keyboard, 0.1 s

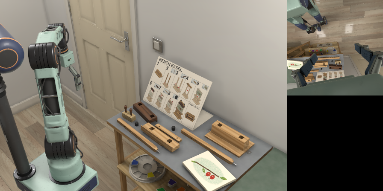R -401 929 1401, 0 100 0, -79 0 62, 138. Base. Camera 1350, -2 58 81, 100 4 0

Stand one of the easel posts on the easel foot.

B 24 10 -1.0
